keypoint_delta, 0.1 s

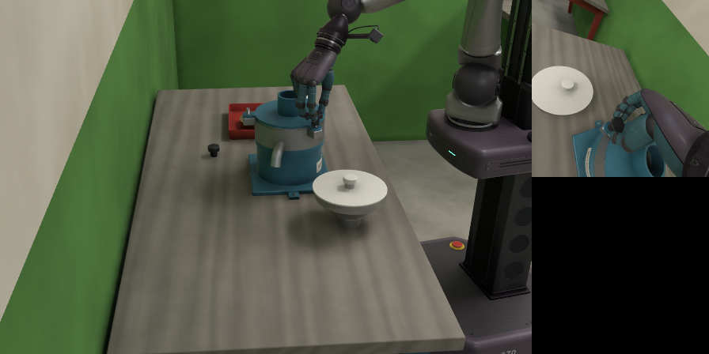R 106 585 1377, 0 100 0, -65 0 -76, 23, tips 14 25 124, 24 63 125, 6 64 125, -10 43 56, -22 42 51. Base. Camera 784, 0 48 88, 100 0 0

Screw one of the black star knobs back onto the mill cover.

R501501498492500490511500513t505522494i497489497m500489496r500500500l501499501 B500500500
